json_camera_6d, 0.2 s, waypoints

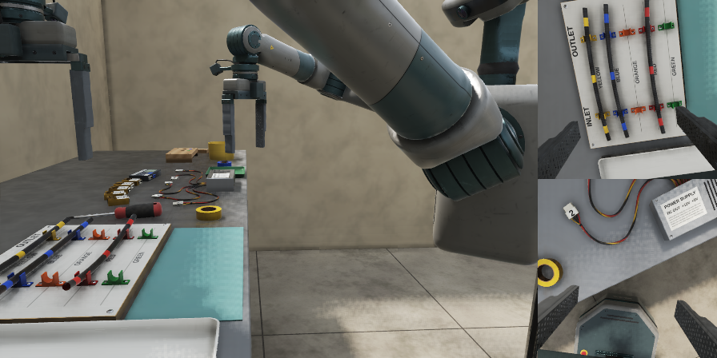R -59 -87 999, 0 98 20, 51 -17 84, 128. L -326 -39 527, 0 98 20, 100 -1 6, 128. Camera 263, 0 -98 -20
{"right": {"position": [-0.059, -0.087, 0.999], "rotation": [-0.857, -0.104, 0.504, 0.515, -0.172, 0.840], "gripper": 0.128}, "left": {"position": [-0.326, -0.039, 0.527], "rotation": [-0.058, -0.203, 0.978, 0.998, -0.008, 0.057], "gripper": 0.128}}

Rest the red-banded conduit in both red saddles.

{"done": true}
